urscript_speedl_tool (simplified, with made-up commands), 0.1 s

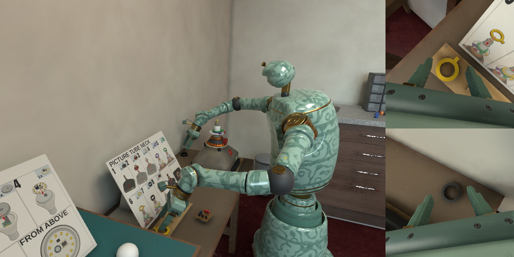R -43 598 1521, -48 87 -15, -30 0 95, 66. L -110 602 777, -53 84 -7, -13 0 99, 65. Base. Camera 665, 0 30 95, 100 0 0

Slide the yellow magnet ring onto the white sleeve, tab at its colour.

right: speedl(in_tool([0.000, 0.000, 0.000, 0.00, 0.00, 0.00]), a=5)
right: rq_move(103)
left: speedl(in_tool([-0.045, 0.001, 0.068, 0.00, 0.00, 0.00]), a=5)
left: rq_move(105)
set_base([0.000, 0.000, 0.00])
